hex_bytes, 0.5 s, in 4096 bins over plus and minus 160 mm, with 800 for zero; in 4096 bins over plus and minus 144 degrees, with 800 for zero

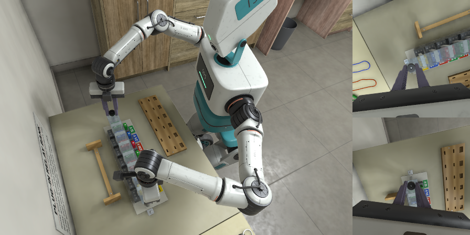R -205 836 640, 0 100 0, 99 0 12, 27. L -19 836 276, 0 100 0, -26 0 96, 26. Base. Camera 952, 8 80 60, 100 -10 0

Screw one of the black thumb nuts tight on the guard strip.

8008037FB7FE80280BAC28067FD7FF7FF7FF7FAB71800800800
